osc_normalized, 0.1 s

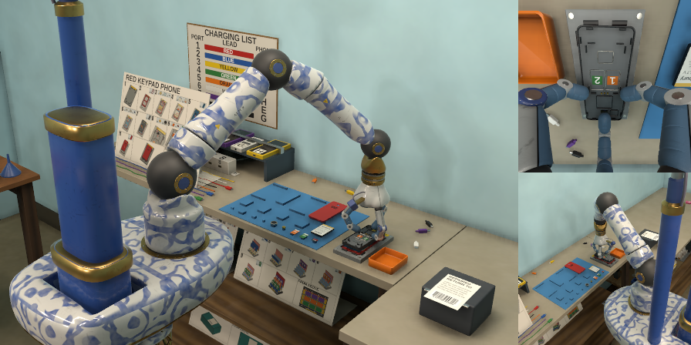R 519 -249 30, 0 0 -100, 50 87 0, 43, tips 0 -31 133, 26 16 133, -23 13 131. Base. Camera -786 -1014 838, 69 61 -39, 66 -75 0

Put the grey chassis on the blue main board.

[-0.002, 0.003, -0.011, 0.006, -0.003, 0.005, 0.61, 0.000, 0.000, 0.000, 0.000, 0.000, 0.000, 0.000, 0.000, 0.000, 0.000, 0.000, 0.000]
